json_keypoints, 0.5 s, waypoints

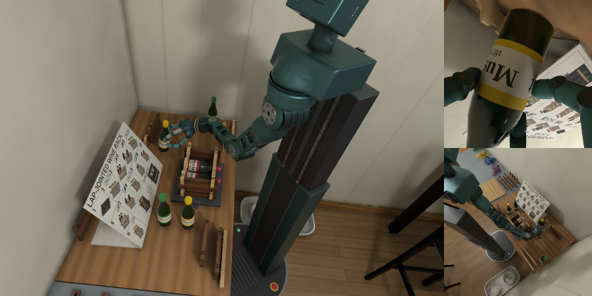R 267 -485 110, 92 -3 -38, 3 100 -2, 47, tips 0 -48 152, 20 12 149, -21 12 149. Base. Camera 568 420 1026, -40 -58 -71, -87 49 10
{"arm": {"points": [155.7, -481.3, 155.9, 265.8, -518.6, 111.0, 267.5, -451.6, 109.7], "thumb": [0.0, -48.0, 152.3], "index": [20.1, 11.6, 149.2], "middle": [-20.9, 12.1, 149.5]}, "base": [0.0, 0.0, 0.000]}

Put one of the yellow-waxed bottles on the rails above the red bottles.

{"arm": {"points": [201.5, -425.3, 243.2, 309.1, -427.2, 184.0, 290.3, -380.5, 171.2], "thumb": [0.0, -4.5, 136.8], "index": [2.2, -8.4, 135.2], "middle": [1.1, -11.9, 131.5]}, "base": [0.2, 0.0, 0.000]}
